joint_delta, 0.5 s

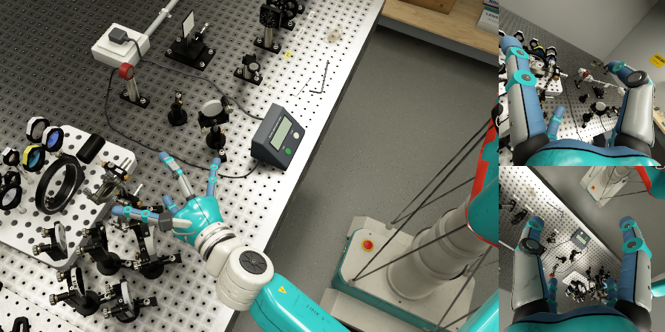R joints 139 20 -92 35 136 -115 -39, 419 -5 505, 0 0 -100, 0 100 0, 126, tips 0 -73 123, 72 0 123, 0 72 123, -72 0 123. L joints 44 81 -42 87 -34 14 -69, 632 427 280, 88 -45 -15, 5 -21 98, 93, tips 0 55 124, 93 0 111, 0 -52 123, -93 0 111. Torso joints 517. Camera 385 696 963, 18 -46 -87, -90 -43 4

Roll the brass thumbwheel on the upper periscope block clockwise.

L561526361576505298554467t500486500i503500498m500522500r497500498
